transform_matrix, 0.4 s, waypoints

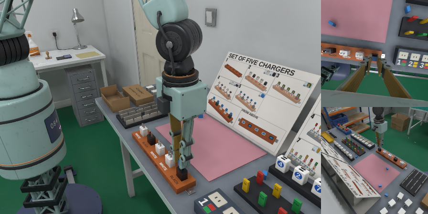R 644 -358 93, 0 1 -100, 42 -91 0, 21. Base. Camera 573 -895 536, 3 89 -45, 100 -6 -5
matrix: 0.907 0.421 0.004 0.644 0.421 -0.907 0.005 -0.358 0.006 -0.003 -1.000 0.093; gripper: 0.021
base: 0.000 0.000 0.000

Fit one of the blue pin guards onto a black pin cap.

matrix: 0.907 0.421 0.004 0.645 0.421 -0.907 0.005 -0.358 0.006 -0.003 -1.000 0.079; gripper: 0.000
